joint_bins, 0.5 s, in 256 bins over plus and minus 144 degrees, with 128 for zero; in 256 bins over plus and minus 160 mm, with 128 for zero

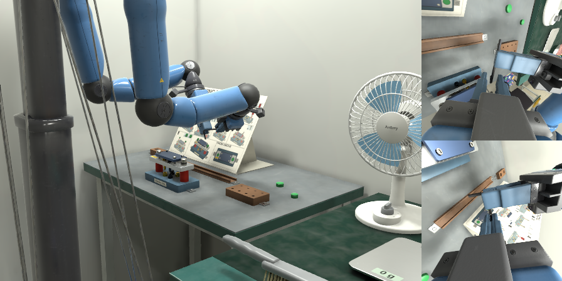R joints 2 -5 101 53 -83 -167, 457 -52 181, 22 79 -58, 15 55 82, 4. L joints -18 5 100 37 -100 11, 411 -28 180, -15 -57 -81, -21 -78 59, 23. Torso joints 808. Base. Camera -602 -1268 511, 62 75 -23, 77 -64 0

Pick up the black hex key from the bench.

128 128 128 128 128 128 1 128 128 127 128 129 128 0 128 128 128 128
